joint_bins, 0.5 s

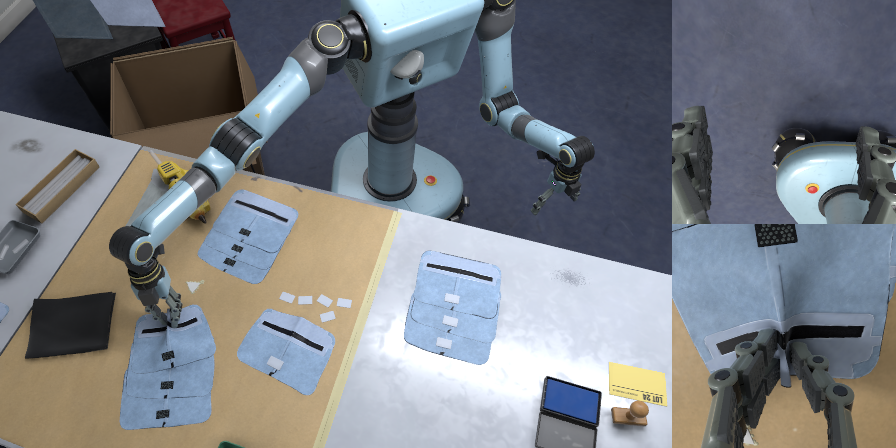R joints 80 63 17 32 -87 -39, 446 -830 762, 26 -3 -97, -33 -94 -6, 11. L joints 28 0 98 0 -115 0, 500 242 563, 0 0 -100, 0 -100 0, 104. Torso joints 209. Camera 1112 -682 1931, -51 21 -83, 44 90 -5

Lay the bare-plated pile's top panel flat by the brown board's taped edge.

122 130 143 133 117 134 10 128 129 128 129 128 128 255 128
